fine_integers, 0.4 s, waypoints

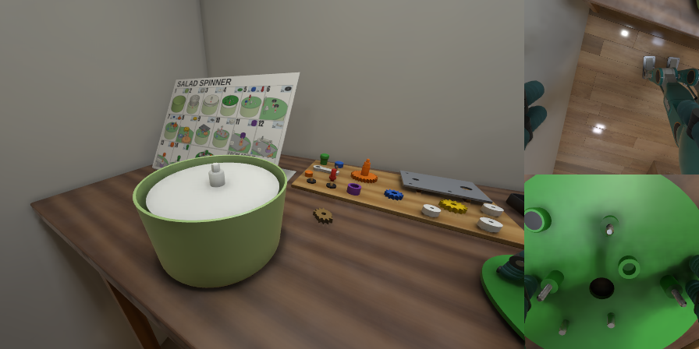R 354 -280 29, 0 1 -100, 83 56 0, 126, tips 0 -73 146, 12 72 147, -12 72 147. L 233 419 302, 1 0 -100, -1 -100 0, 112, tips 0 65 146, 12 -64 147, -12 -64 147. Base. Head 14 24. Camera 198 22 215, 89 22 -41, 24 -97 0
35391,-28012,2943,-14749,-27656,-57,12610,0,-7282,14571,1152,7220,14662,-1151,7204,14683,23315,41915,30197,-31374,130,-222,11240,0,6548,14580,1152,-6392,14695,-1151,-6411,14678,0,0,0,2444,4208

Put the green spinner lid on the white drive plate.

35477,-27974,2857,-14751,-27678,-88,10530,0,-6082,14571,1151,5965,14669,-1152,6048,14689,23320,41921,30192,-31375,127,-219,11241,0,6639,14597,1151,-6432,14710,-1152,-6451,14692,1,0,0,2441,4206
